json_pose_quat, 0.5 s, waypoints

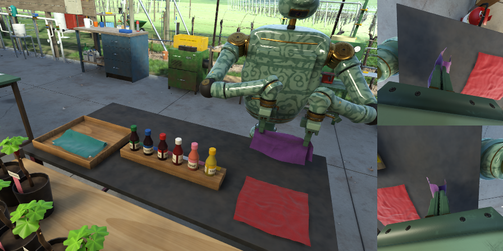R 348 -43 158, 0 1 -100, -100 8 0, 2. L 372 149 144, -1 0 -100, 99 -11 -1, 2. Base. Camera 1352 -101 666, -84 -25 -48, -31 95 5
{"right": {"position": [0.348, -0.043, 0.158], "rotation": [0.001, -0.677, 0.736, 0.004], "gripper": 0.002}, "left": {"position": [0.372, 0.149, 0.144], "rotation": [0.003, -0.744, -0.668, 0.002], "gripper": 0.002}, "base": [0.000, 0.000, 0.000]}

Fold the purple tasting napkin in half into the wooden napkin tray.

{"right": {"position": [0.351, -0.057, 0.170], "rotation": [-0.001, -0.677, 0.736, 0.003], "gripper": 0.000}, "left": {"position": [0.368, 0.136, 0.156], "rotation": [0.003, -0.735, -0.678, 0.002], "gripper": 0.000}}
